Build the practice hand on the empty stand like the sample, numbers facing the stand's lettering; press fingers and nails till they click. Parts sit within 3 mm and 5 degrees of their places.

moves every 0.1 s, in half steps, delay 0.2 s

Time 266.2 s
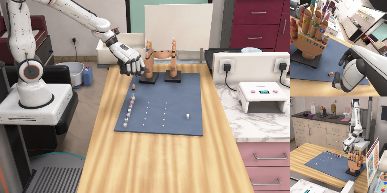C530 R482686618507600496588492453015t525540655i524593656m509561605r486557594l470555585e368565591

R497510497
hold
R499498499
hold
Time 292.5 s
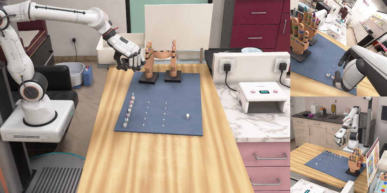C530 R480666594501600500597499477010t524544655i525590657m509562605r486557594l469555585e343593587

hold
hold
R499500490
R498500483499500499500
R496502469496500498500
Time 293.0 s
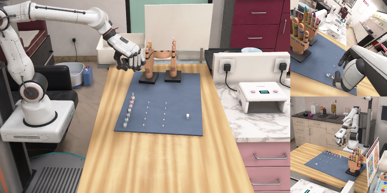C530 R480666595501600500597500477010t524544655i525590657m509562605r486557594l469555585e343593587

R495506453494500500500
R495512437493500498500
R494518425492498497500
R492522413490498498500
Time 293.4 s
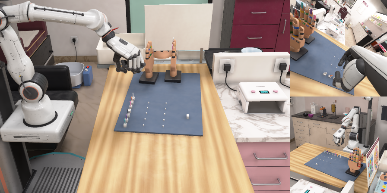C530 R480667588501600498597499477010t524544655i525590657m509562605r486557594l469555585e342594588

R491526406489500497500
R491530406489500497500
R491532409486498496500
R492536408486498496500
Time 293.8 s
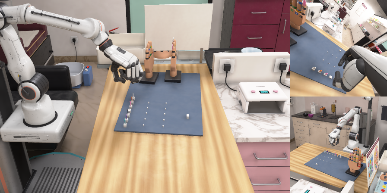C530 R478671569503600492597495478010t524544655i525590657m509562605r486557594l469555585e341594592

R491538409486500496500
R492540416489500497500
R493540426490500498500
R495538443490500498500
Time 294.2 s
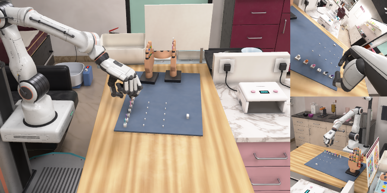C530 R477679549505598483598491480010t524544655i525590657m509562605r486557594l469555585e344593595

R496534460
R497528479496500498500
R498520489496500498500
R499508496
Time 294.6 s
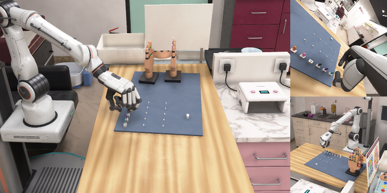C530 R475687536506597478597489480010t524544655i525590657m509562605r486557594l469555585e350592595

hold
hold
hold
R500500500
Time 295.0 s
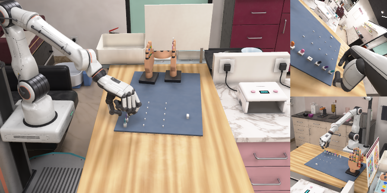C530 R475690534507597476597488480010t524544655i525590657m509562605r486557594l469555585e351592595

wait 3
Rt500505500i500495500
R500500500t500503499i500497499m500500499r500500499l501500499
Rt500501500i500498500m500500501r500499500l501500500
Rt500500499i500498499m500500501r501500500
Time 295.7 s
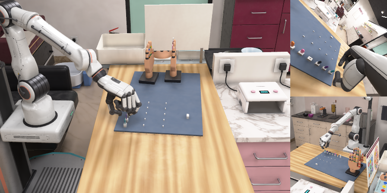C530 R475690534507597476597488480009t524545655i525589657m509562605r486557594l469555585e351592595

R499500501t501504498i501494498m500500497r500501497l500501498
Rt500499500i500499500m500501500r500501500l500500501
Rt500503499i500497499m500500499r500500499l500500499
Rt500500501i500501501m500500502r500499502l500500501
